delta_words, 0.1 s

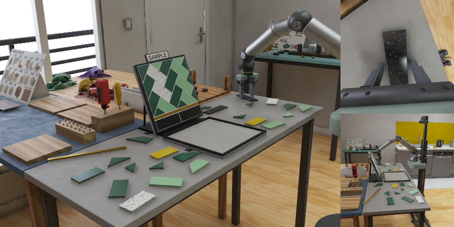R 403 562 2007, 0 100 0, 92 0 40, 59. Base. Camera 581, -1 31 95, 100 3 0

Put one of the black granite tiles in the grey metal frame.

R close 40
